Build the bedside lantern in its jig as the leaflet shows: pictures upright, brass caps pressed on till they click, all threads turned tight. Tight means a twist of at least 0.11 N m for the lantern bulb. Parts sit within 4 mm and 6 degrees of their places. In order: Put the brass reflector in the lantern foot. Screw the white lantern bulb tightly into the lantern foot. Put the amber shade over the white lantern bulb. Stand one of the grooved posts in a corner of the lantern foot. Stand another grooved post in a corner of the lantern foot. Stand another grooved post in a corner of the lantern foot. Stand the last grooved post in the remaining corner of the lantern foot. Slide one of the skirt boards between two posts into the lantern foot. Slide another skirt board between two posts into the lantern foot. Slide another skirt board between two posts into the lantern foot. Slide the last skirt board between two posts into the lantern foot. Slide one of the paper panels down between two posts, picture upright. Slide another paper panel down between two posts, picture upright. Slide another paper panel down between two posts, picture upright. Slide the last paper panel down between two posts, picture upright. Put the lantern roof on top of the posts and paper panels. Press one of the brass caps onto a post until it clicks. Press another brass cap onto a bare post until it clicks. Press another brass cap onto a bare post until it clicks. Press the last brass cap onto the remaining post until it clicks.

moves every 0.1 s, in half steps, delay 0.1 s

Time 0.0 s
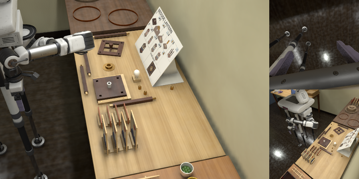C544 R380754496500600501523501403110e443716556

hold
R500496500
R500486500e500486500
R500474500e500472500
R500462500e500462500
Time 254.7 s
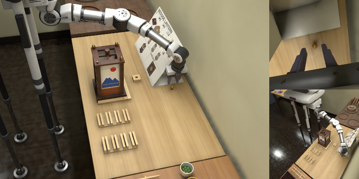C544 R556803582495598520597500523038e485723616

R500504498
R500526500
R500548504
R500556504
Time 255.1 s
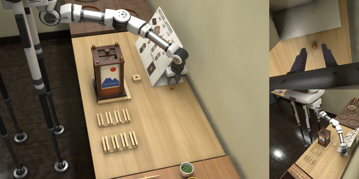C544 R557808582495598520597500523038e484726615

R500550502500498500472
R498532500
hold
hold
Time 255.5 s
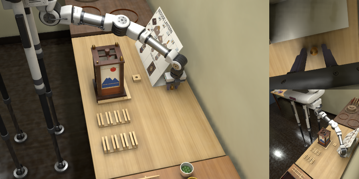C544 R556816582495598520597500524036e484731612

hold
hold
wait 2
R500494500
R498470498
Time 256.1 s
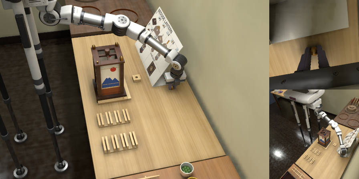C544 R556815583495598520597500524017e484730612

R494438496500496500500
R478412486498484500500
R460398478500472500500
R448392470500464502500
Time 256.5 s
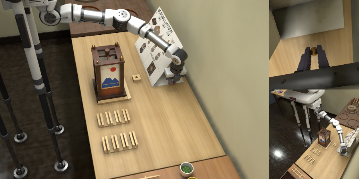C544 R553801580494598519595499532017e485720621

R442388466500460502500
R438388464500460502500
R438388464500458502500
R440388464500458502500
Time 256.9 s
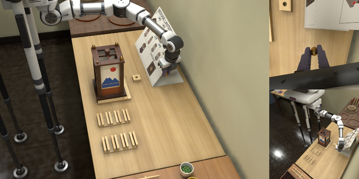C544 R541777573489598517582499557017e484706627

R440388464500458502500
R436390464500458502500
R430396462500456502500
R414414462498454502500
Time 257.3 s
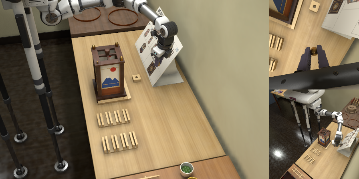C544 R528753565485598513560499580017e481693630

R396436463498454502500
R382462467500454504500
R372484473500456504500e484480538
R370496483500458502500
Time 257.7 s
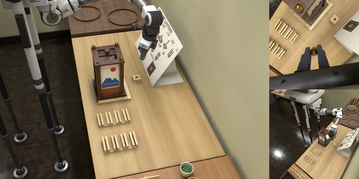C544 R505742558481598507530499595017e477686637

R368498493498458502500e478482548
R368496501498458502500e482502550
R370496507500458502500e482502546
R376500509500458504500e484500538
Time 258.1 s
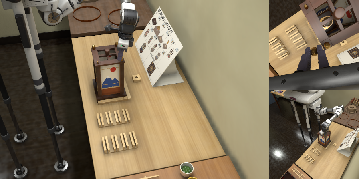C544 R477741557481598500499500600017e473683648

R386506507498462504500e492514530
R426522504498476502500e500522518
R468536502500490502500e504520506
R490528498
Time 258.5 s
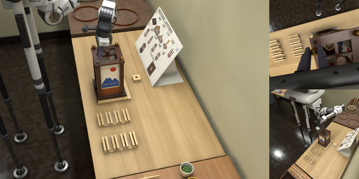C544 R458744559481598496477500597017e472686652

hold
hold
hold
R500500500
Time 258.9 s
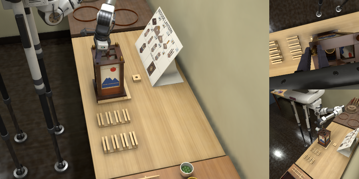C544 R457746559480598496477499597017e472687652

R496502502
R494504502498498500500
R496506500
R498508500
R498512500
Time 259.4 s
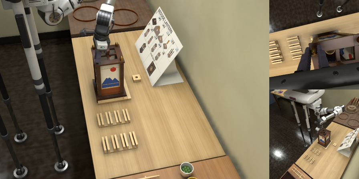C544 R456747559480598495476500597017e472687652

R500512500
R500510500
R500508500
R500508500
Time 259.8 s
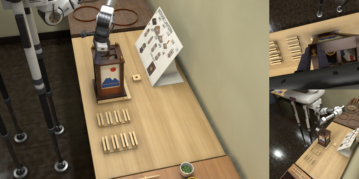C544 R456750559480598495476500597017e472688652

R500510500
R500510500
R500500500
hold
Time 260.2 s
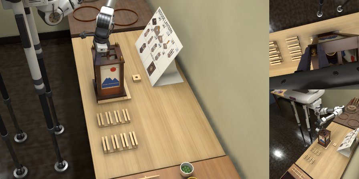C544 R456751559480598495476500597017e472688652

hold
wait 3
R500500500500500500517
hold
hold
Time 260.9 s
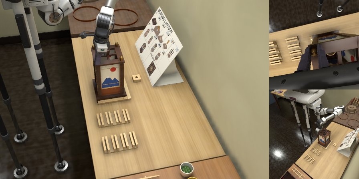C544 R456751559480598495476500597017e472688652

hold
hold
R500482498
R498454496
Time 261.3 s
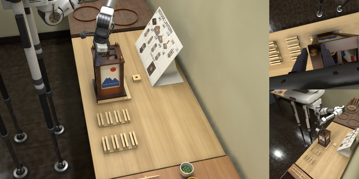C544 R456750559480598495476500597034e472688652

R484440474
R464442440e518472434
R452450414e535494402
R446456404e531492388
